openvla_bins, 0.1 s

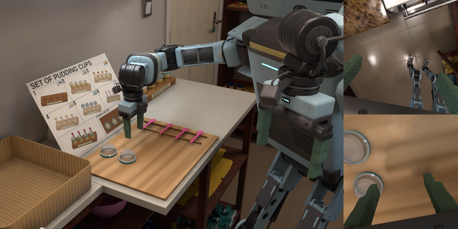R -133 55 1308, -2 90 44, 48 -38 79, 66. L 201 68 649, -2 90 43, -51 -38 77, 110. Base. Camera 1560, 2 -90 -43

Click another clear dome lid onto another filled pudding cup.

126 137 113 128 128 128 152 128 128 128 128 128 128 255 128 128 128
